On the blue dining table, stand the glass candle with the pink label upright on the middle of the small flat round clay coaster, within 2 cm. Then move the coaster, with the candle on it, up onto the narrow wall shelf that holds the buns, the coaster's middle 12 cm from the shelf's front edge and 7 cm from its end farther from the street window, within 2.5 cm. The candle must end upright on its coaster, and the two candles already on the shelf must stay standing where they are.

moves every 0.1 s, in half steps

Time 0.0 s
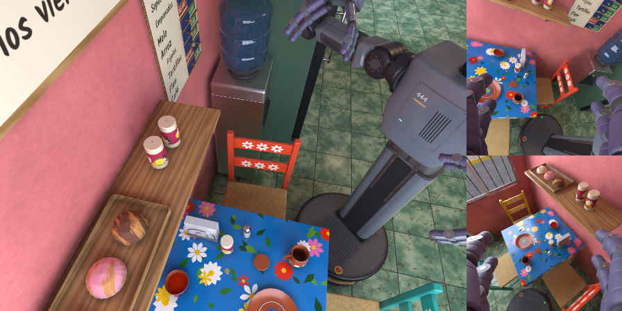C555 R556609426452563439427511568151t522413676i522587676m478587676r478413676e579652530 L616638322435562544530468590151t522588676i522412676m478412676r478588676e726679284

hold
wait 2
Re492502493
hold
Re488508492
hold
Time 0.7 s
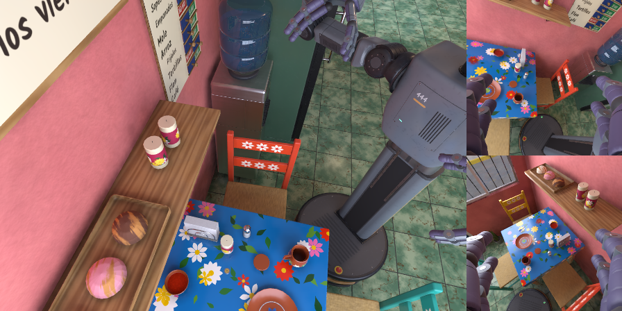C555 R556609426452563439428511568151t522413676i522587676m478587676r478413676e577653528 L616638322435562544530468590151t522588676i522412676m478412676r478588676e726679284

Re487506489
hold
Re487506489
hold
Re487506489
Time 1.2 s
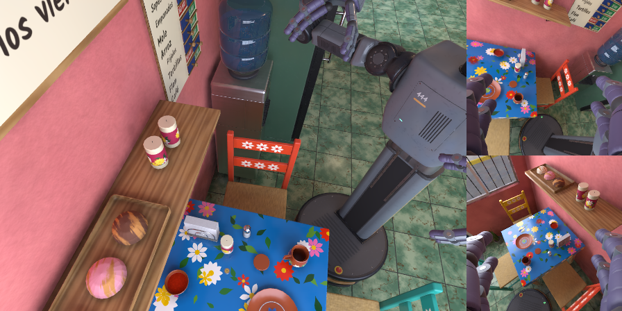C555 R556609426452563439427511568151t522413676i522587676m478587676r478413676e574654526 L616638322435562544530468590151t522588676i522412676m478412676r478588676e726679284

Re485504487
Re483508486
R497510495500502500500t500507500i500493500m500493500r500507500
R492530485501504498500t500512500i500488500m500488500r500512500
R485552474503508497500t500511500i500489500m500489500r500511500
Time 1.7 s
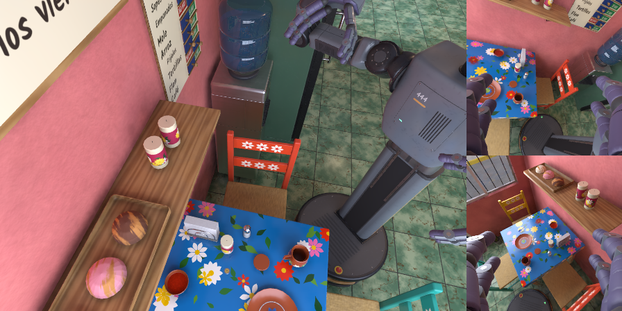C555 R555612425451563440429511569142t522419676i522581676m478581676r478419676e570657522 L616638322435562544530468590151t522588676i522412676m478412676r478588676e726679284

R477570466504512495500t500508499i500489499m500489499r500511499
R475582461504512495500t500506500i500489500m500489500r500511500
R474588456504512495500t500505500i500489500m500489500r500511500
R474588456504514495500t500506500i500488500m500488500r500512500e500538487
R475588459504514495500t500507500i500489500m500489500r500511500
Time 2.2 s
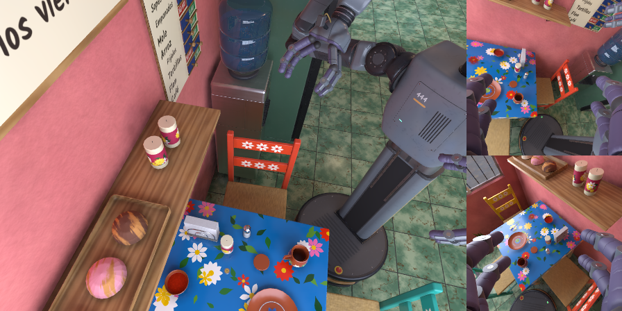C555 R548634414448568448438512578114t522431676i522564676m478564676r478436676e570668519 L616638322435562544530468590151t522588676i522412676m478412676r478588676e726679284

R475588459504514495500t500508500i500496500m500496500r500504500
R473588458504514495500t500509500i500496500m500496500r500504500
R473588458504512495500t500509500
R474588456504512495500t500502501i500490500m500490500r500510500e500478506
R472588455504514495500t500499500i500499500m500499500r500501500e487486494
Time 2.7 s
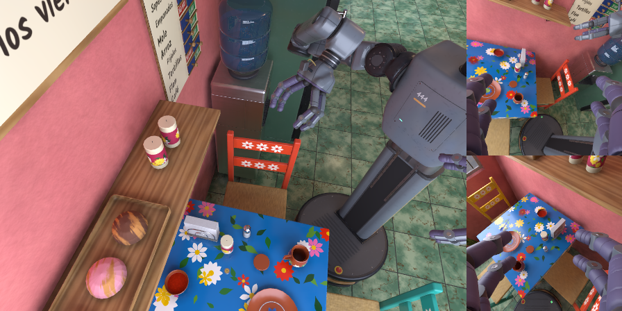C555 R541659402446573458449511585093t522443676i522555676m478555676r478445676e571668520 L616638322435562544530468590151t522588676i522412676m478412676r478588676e726679284

R472588457504514495500t500502500i500495500m500495500r500505500e478506476
R472588455504514495500i500503500m500503500r500497500e472528464
R472588455504512495500e473534458
R472586455504512495500i500503500m500503500r500497500e475538452
R472588457504514495500e480548450
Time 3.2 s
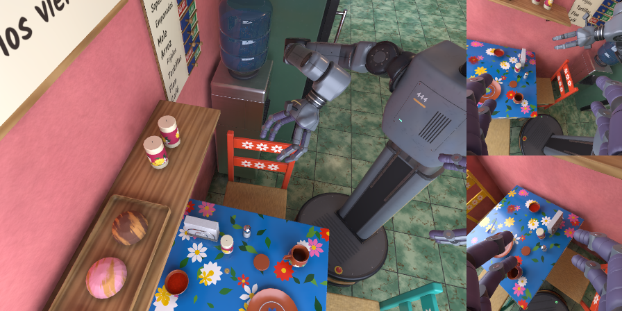C555 R533684391445577468461510592091t522444676i522555676m478555676r478445676e564674510 L616638322435562544530468590151t522588676i522412676m478412676r478588676e726679284

R473588458502514494500e488552446
R474588456504514495500e490552446
R472588457504514495500e494550448
R470590457504514495500e497548449
R472590457504514495500e500544448
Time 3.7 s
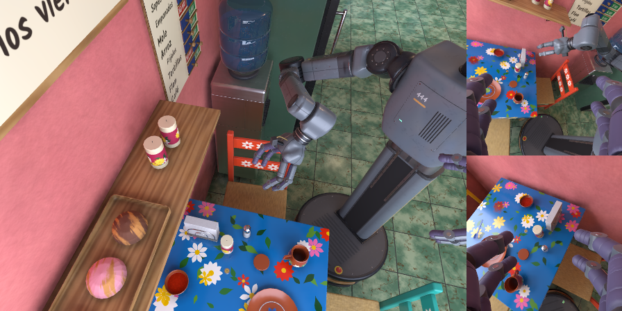C555 R526709379445581479474508596091t522445676i522555676m478555676r478445676e562689494 L616638322435562544530468590151t522588676i522412676m478412676r478588676e726679284

R472590457503514497500e502542448
R472590457503514497500e497530449
R472590455504512495500e490516451
R470588455504512495500e485504449
R470590457502514494500e483498448
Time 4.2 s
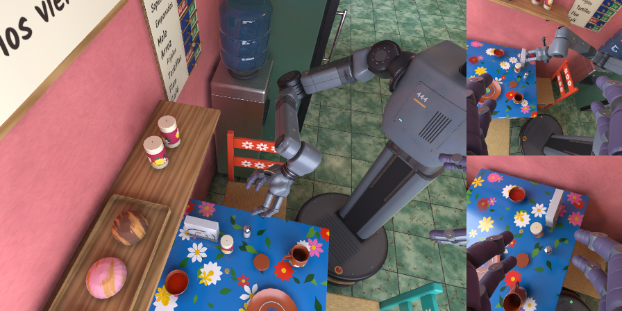C555 R519732368447584488486505599091t522445676i522555676m478555676r478445676e560696480 L616638322435562544530468590151t522588676i522412676m478412676r478588676e726679284

R470588457502514494500e480492445
R469588459504514495500e481492441
R469588459504514495500e485492436
R470590457502512494500e486490433
R468588461502512494500e488488431
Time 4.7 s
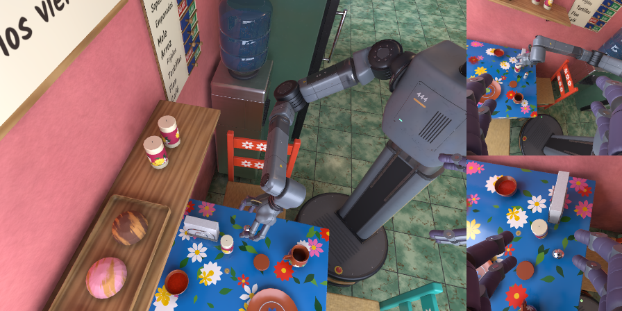C555 R511759356451587499501502600091t522445676i522555676m478555676r478445676e555694462 L616638322435562544530468590151t522588676i522412676m478412676r478588676e726679284

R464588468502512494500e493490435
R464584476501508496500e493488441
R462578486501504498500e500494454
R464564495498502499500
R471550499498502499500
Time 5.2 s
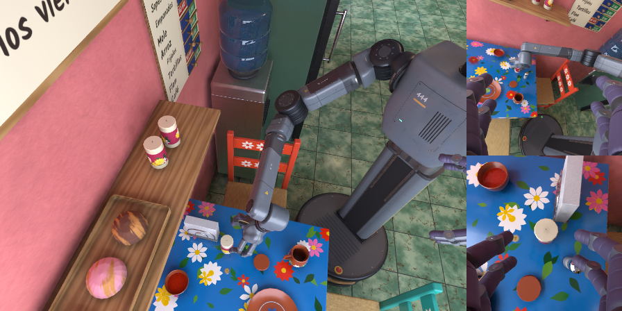C555 R502782350453588504508499600091t522445676i522555676m478555676r478445676e555693447 L616638321435562544530468590151t522588676i522412676m478412676r478588676e726679284

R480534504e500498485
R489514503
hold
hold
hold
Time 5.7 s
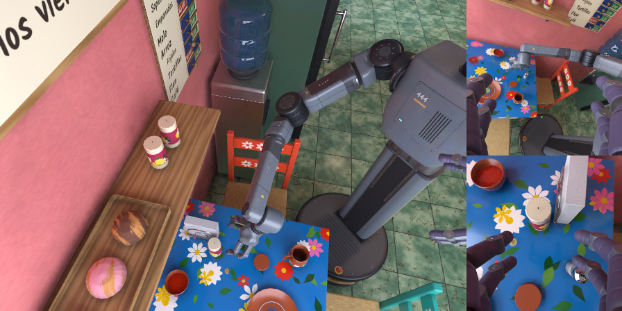C555 R500786350454588504508500600091t522445676i522555676m478555676r478445676e555693445 L616638322435562544530468590151t522588676i522412676m478412676r478588676e726679284

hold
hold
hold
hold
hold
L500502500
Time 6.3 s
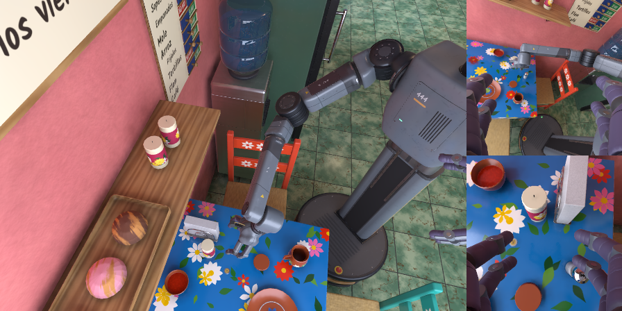C555 R499786350454588504508500600091t522445676i522555676m478555676r478445676e555693445 L616638322435562544530468590151t522588676i522412676m478412676r478588676e726679284

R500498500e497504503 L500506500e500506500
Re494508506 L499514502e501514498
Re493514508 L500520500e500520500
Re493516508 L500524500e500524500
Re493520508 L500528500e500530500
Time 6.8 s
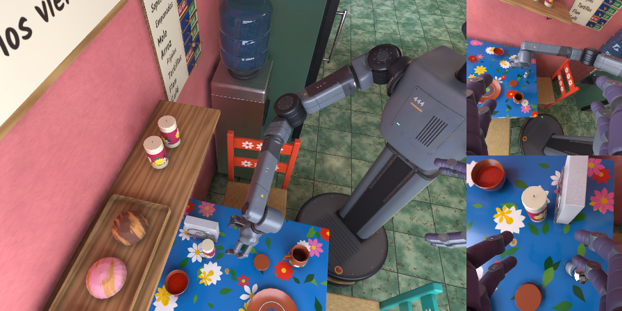C555 R499786350453588504508500600091t522445676i522555676m478555676r478445676e554695446 L616643322435562544530468590151t522588676i522412676m478412676r478588676e726684284

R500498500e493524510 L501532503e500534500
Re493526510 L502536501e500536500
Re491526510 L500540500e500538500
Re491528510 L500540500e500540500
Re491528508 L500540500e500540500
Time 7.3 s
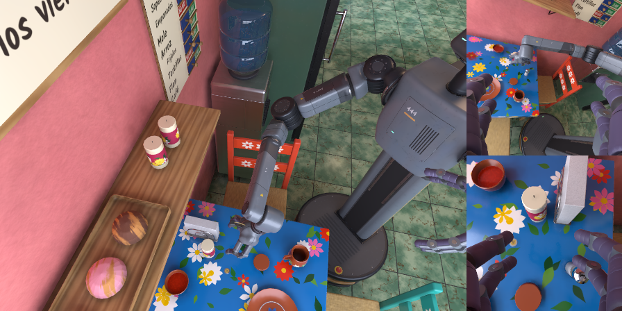C555 R499786350453588504508500600091t522445676i522555676m478555676r478445676e552703449 L617654322435562544530468590151t522588676i522412676m478412676r478588676e726694284

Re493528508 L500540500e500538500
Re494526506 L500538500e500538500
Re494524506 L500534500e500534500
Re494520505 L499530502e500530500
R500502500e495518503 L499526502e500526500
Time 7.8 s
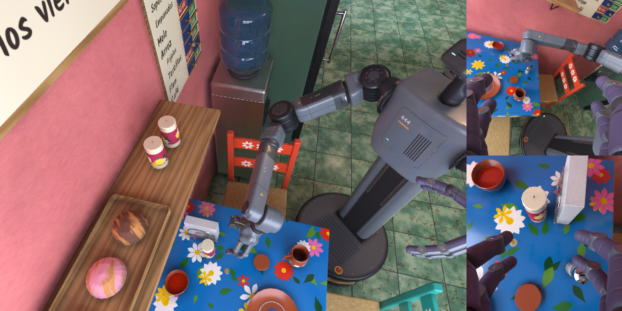C555 R499786350453588504508500600091t522445676i522555676m478555676r478445676e550710451 L616663322435562544530468590151t522588676i522412676m478412676r478588676e726704284

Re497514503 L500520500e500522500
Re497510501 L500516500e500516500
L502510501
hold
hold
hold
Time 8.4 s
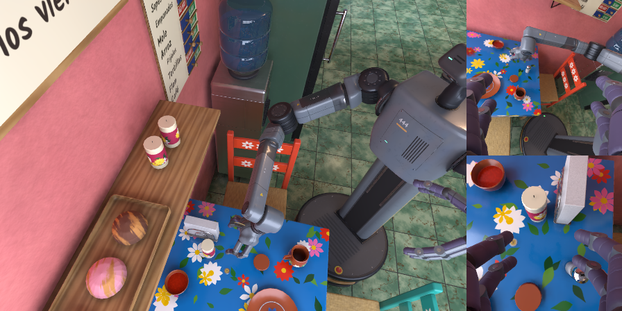C555 R499786350454588504508500600091t522445676i522555676m478555676r478445676e549712451 L617666322435562544530468590151t522588676i522412676m478412676r478588676e726708284

R494498500500490500500t500506500i500493500m500493500r500506500
R488494498501480498500t500512500i500488500m500488500r500512500
R482490498503474497500i500488500m500488500r500512500
R478488497503468497500t500511500i500489500m500489500r500512500
R475488498501466496500t500506499i500490499m500490499r500509499
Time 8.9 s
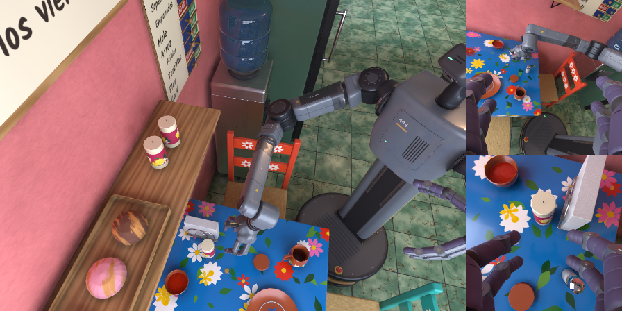C555 R496784349455589497488498599067t522457676i522543676m478543676r478457676e548710454 L617666322435562544530468590151t522588676i522412676m478412676r478588676e726708284

R475488498501466496500t500503500i500497500m500497500r500503500
R475490498503464497500t500506499i500492499m500492499r500508499
R475492500503464497500t500501500i500501500m500501500r500500501
R475492500501464496500i500501500m500501500
R475492500501464496500r500497500
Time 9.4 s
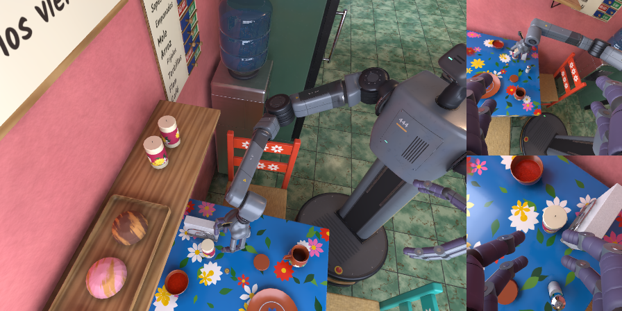C555 R489782348461591485456496590056t522462676i522537676m478537676r478463676e547707458 L617666322435562544530468590151t522588676i522412676m478412676r478588676e726708284

R476496503501464496500
R476498503501464496500
R475500505503464497500
R475500505503464497500
R477502505501464496500
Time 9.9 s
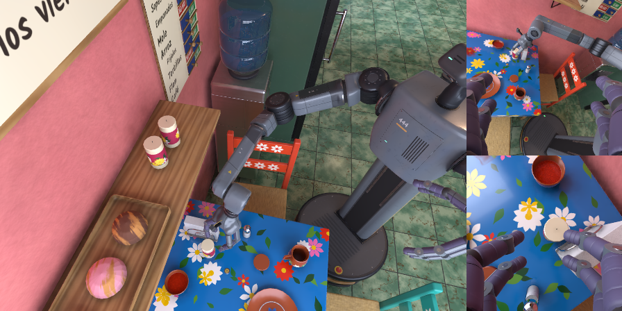C555 R482781349472593475428496569058t522461676i522539676m478539676r478461676e547706460 L617666322435562544530468590151t522588676i522412676m478412676r478588676e726708284

R477504507501464496500
R476506509503466497500
R476508509503466497500
R476510509503464497500
R477510512503464497500
